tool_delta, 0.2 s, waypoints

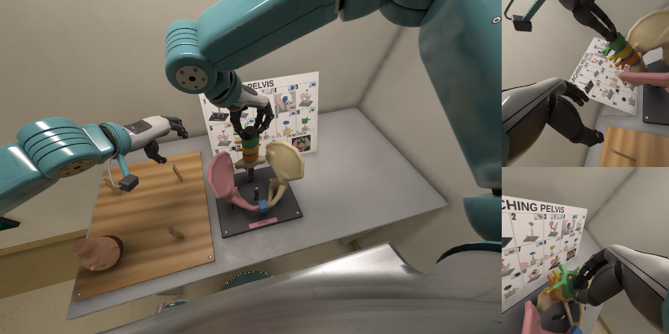R -2 314 334, 0 100 0, 85 0 52, 31, tips 13 24 124, 23 69 125, 4 70 125. L -206 357 314, 2 95 32, -50 29 -82, 68, tips 15 -6 125, 24 -88 126, 7 -88 125. Base. Head -15 55. Camera 576, 0 82 57, 100 0 0

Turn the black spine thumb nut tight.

R500500500500500500519t502491500i500511500m502508500 L500500500500500500501t500500500i500500500m500500500 B500500500
